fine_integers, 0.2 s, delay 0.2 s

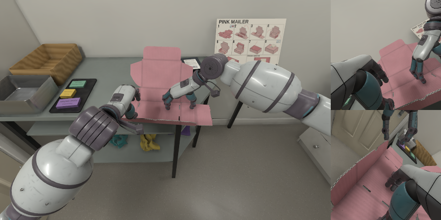R 744 -71 26, 18 -4 -98, 6 100 -3, 91, tips 21 3 153, 30 115 154, 6 113 155. L 656 120 110, 50 -10 -86, -86 1 -50, 46, tips 22 -26 153, 30 -92 155, 6 -93 154. Base. Head 0 46. Camera 227 -1 527, 70 0 -72, 0 -100 0
74423,-7126,2586,829,29547,-593,9124,2142,254,15299,2970,11537,15420,561,11299,15461,65598,11964,11016,-19176,20004,-6249,4613,2152,-2597,15300,2985,-9234,15484,603,-9266,15420,0,0,0,-6,7989

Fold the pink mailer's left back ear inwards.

74217,-7217,1126,603,29615,-1377,9054,2150,242,15298,3470,11237,15520,596,11266,15461,70371,19369,11179,-21012,22307,-6963,4799,2091,-2427,15293,2981,-9208,15496,602,-9269,15450,-13,-1,-1,10,7970
